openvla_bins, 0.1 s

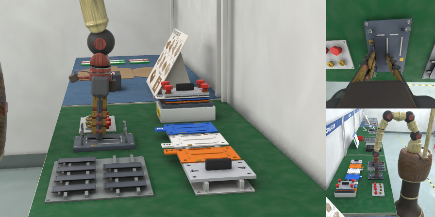R -199 69 1687, -5 96 26, 11 26 -96, 37. Base. Camera 1277, -2 -97 -22

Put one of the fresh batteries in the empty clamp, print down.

128 128 128 128 129 128 91 128 128 128
